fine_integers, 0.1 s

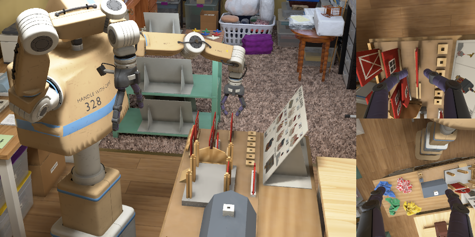R 336 -233 535, 0 0 -100, 0 100 0, 126, tips 0 -74 146, 0 74 147. L 368 633 141, -5 -1 -100, 96 26 -6, 33, tips 0 25 146, 0 -24 147. Base. Camera 983 -1337 1181, -36 81 -46, 92 40 -1
33573,-23286,53543,-8,-31409,8,12610,0,-7439,14612,0,7364,14673,36821,63345,14087,-18920,-24624,664,3327,0,2541,14629,0,-2447,14677,0,0,0

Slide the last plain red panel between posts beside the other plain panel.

33591,-23286,53536,-8,-31414,-4,12610,0,-7436,14613,0,7360,14675,36858,63005,14167,-18919,-24621,665,3290,0,2536,14632,0,-2498,14693,2,-2,-1
